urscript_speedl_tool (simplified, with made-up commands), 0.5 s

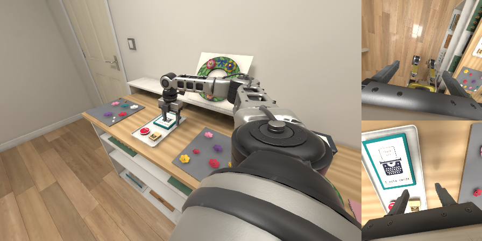R -50 374 529, -1 100 0, 88 0 -47, 66. L -349 53 20, 0 100 0, 56 0 83, 110. Base. Head -56 35. Camera 447, 0 57 82, 100 0 0

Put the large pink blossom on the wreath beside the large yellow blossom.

right: speedl(in_tool([0.000, 0.000, 0.000, 0.00, 0.00, 0.00]), a=5)
right: rq_move(101)
left: speedl(in_tool([0.000, 0.000, 0.000, 0.00, 0.00, 0.00]), a=5)
left: rq_move(0)
set_base([0.324, 0.000, 0.003])
set_head([0.00, 0.00])
